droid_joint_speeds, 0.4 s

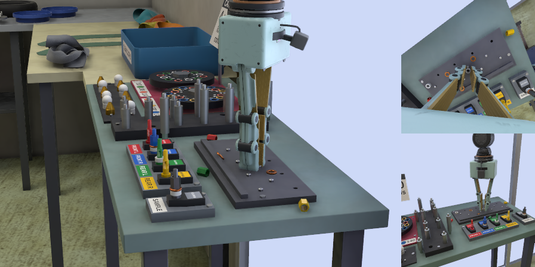R joints 42 42 96 0 42 -93, 634 -549 835, 0 0 -100, -77 64 0, 15. Torso joints 18. Camera -410 -229 1208, 93 -20 -29, -21 -98 0

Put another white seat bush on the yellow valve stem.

[-0.01, -0.03, 0.01, 0.00, 0.01, 0.01, 0.93, 0.000]
